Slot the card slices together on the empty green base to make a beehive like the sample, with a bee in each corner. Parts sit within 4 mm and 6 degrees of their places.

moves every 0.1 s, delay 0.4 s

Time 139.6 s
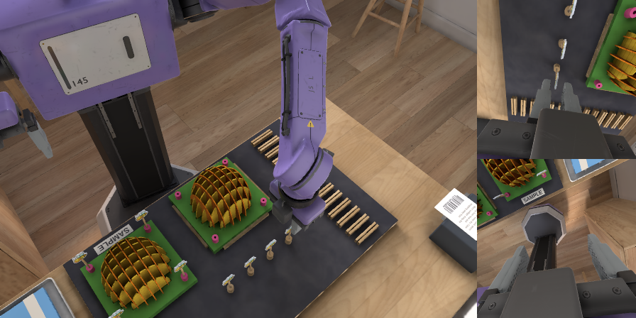C555 R401638348500600500410500455094e318594356 L522684340503600503436500577020e518596415

hold
hold
L500500500500500500480
hold
hold
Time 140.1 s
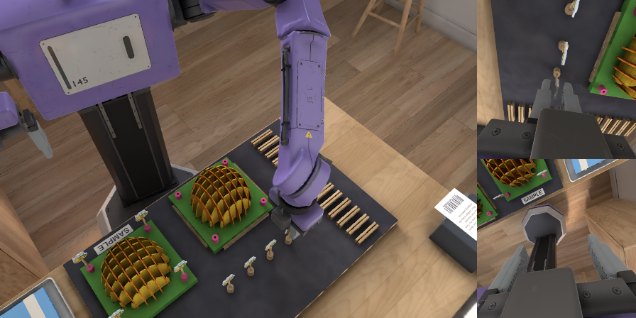C555 R401638348500600500410500455094e318594356 L522689340503600503436500577020e519598414

hold
L500498500
L500493500e502500503
L500484500
L499471502
L496459505
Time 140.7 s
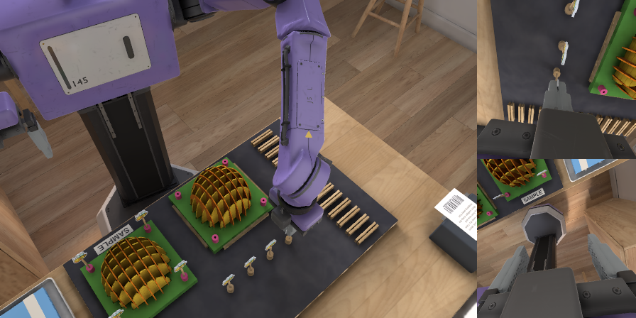C555 R401638348500600500410500455094e318594356 L522689340503600503436500577001e519598414

L488454516
L480457529
L472468543500500501500e502470541
L468479551e504474546
L465490555500500501500e504479547
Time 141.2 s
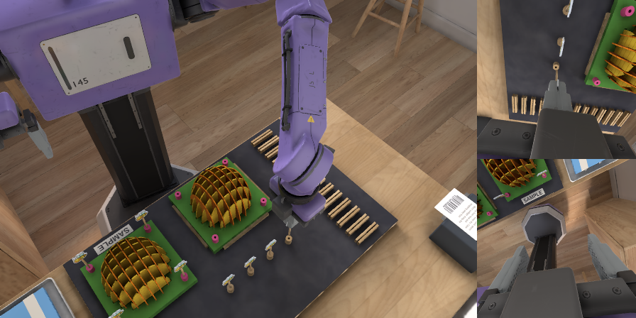C555 R401638347500600500410500455094e318595356 L522678341503600502436500577001e518594417

L464497555499500502500e503482545
L462502554e502486543
L461506554499499502500
L461512552
L462516549
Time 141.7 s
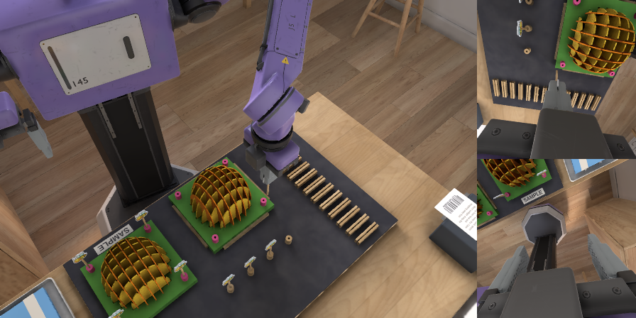C555 R401638348500600500410500455094e318594356 L509667360502600501436501577001e519582435

L467520541
L474521531500500501500e500499508
L484520519e502502500
L492516509
L498510503501500501500
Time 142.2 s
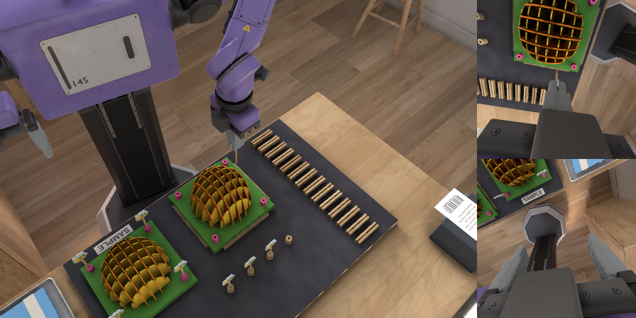C555 R401638348500600500410500455094e318594356 L491672384501600499435501576001e517576452

hold
hold
hold
L500502500501500498500
L500505500502501497500
